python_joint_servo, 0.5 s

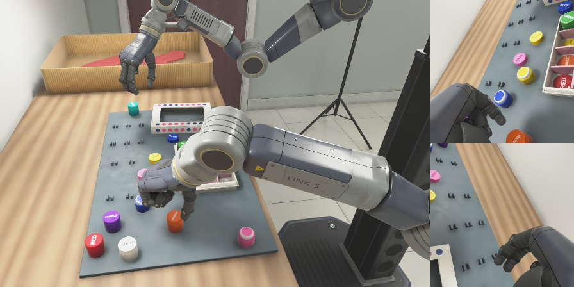R joints 16 56 -10 63 35 -91 -39, 642 -217 111, 0 0 -100, 77 64 0, 40, tips 15 19 124, 24 74 125, 6 74 125, -9 40 66, -21 39 59. L joints 48 66 -72 76 77 -67 -26, 585 211 64, 0 0 -100, -70 71 0, 24, tips 15 -20 124, 15 -74 125, 6 -44 74, -10 -40 66, -21 -39 60. Torso joints 519. Base. Camera 591 648 513, -15 -80 -57, -99 17 3
right.servo_j([0.280, 0.982, -0.171, 1.107, 0.613, -1.586, -0.680])
right.gripper.move(0.040)
right.move_thumb(0.015, 0.019, 0.124)
right.move_index(0.024, 0.074, 0.125)
right.move_middle(0.006, 0.074, 0.125)
right.move_ring(-0.009, 0.040, 0.066)
right.move_little(-0.021, 0.039, 0.059)
left.servo_j([0.846, 1.145, -1.252, 1.334, 1.343, -1.161, -0.451])
left.gripper.move(0.024)
left.move_thumb(0.015, -0.020, 0.124)
left.move_index(0.015, -0.074, 0.125)
left.move_middle(0.006, -0.044, 0.074)
left.move_ring(-0.010, -0.040, 0.066)
left.move_little(-0.021, -0.039, 0.060)
torso.move(0.519)
base.move(0.000, 0.000, 0.000)

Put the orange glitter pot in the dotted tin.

right.move_ring(-0.010, 0.041, 0.066)
left.servo_j([0.851, 1.104, -1.269, 1.326, 1.318, -1.133, -0.472])
left.gripper.move(0.017)
left.move_thumb(0.015, -0.025, 0.124)
left.move_index(0.015, -0.069, 0.125)
left.move_ring(-0.010, -0.040, 0.065)
